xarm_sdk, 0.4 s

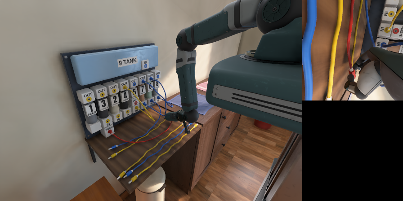R 477 -165 17, 36 -70 -62, 89 46 0, 3, tips 18 34 107, 19 59 108, 7 45 64. Camera 13 476 550, 64 -62 -45, -70 -71 -2
arm.set_servo_cartesian([476.5, -165.2, 17.4, -179.8, 51.8, 117.8])
arm.set_gripper_position(26)
arm.move_thumb(17.7, 33.9, 106.8)
arm.move_index(18.6, 58.7, 108.0)
arm.move_middle(6.6, 44.8, 64.0)

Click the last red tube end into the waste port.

arm.set_servo_cartesian([432.0, -95.9, 44.8, -179.6, 51.8, 125.7])
arm.set_gripper_position(0)
arm.move_thumb(22.4, 63.8, 83.3)
arm.move_index(25.4, 30.2, 84.9)
arm.move_middle(6.6, 44.8, 63.2)
